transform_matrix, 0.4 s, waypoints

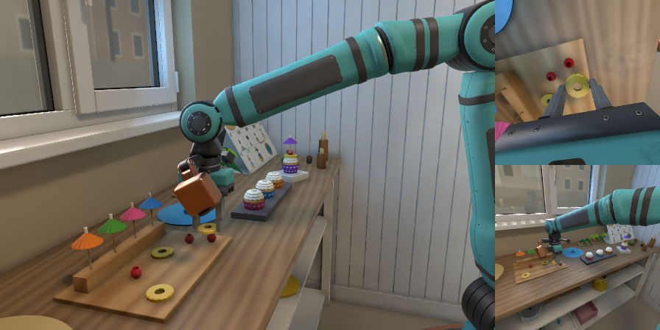R 607 358 69, 0 1 -100, -95 -33 0, 44. Camera 87 903 373, 58 -78 -23, -80 -60 -2
matrix: 0.326 -0.945 -0.005 0.607 -0.945 -0.326 0.006 0.358 -0.007 0.003 -1.000 0.069; gripper: 0.044

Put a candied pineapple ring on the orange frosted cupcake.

matrix: 0.326 -0.945 -0.002 0.648 -0.945 -0.326 -0.001 0.204 0.000 0.003 -1.000 0.097; gripper: 0.042
